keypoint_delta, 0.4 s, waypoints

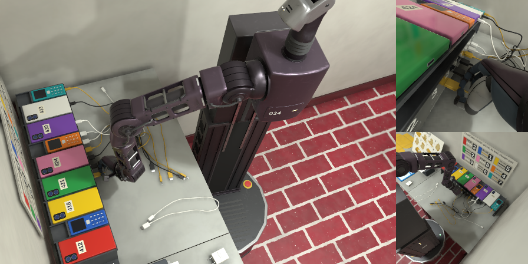R -169 1433 690, -38 91 -17, -40 0 92, 0, tips 14 31 90, 17 43 91, 5 38 53, -8 35 48, -18 35 43. Base. Camera 1450, 11 84 53, 99 -12 0

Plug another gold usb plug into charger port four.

R501500501501499494497499502t500496500i498508500m500500507r500499505l501498505 B500500500
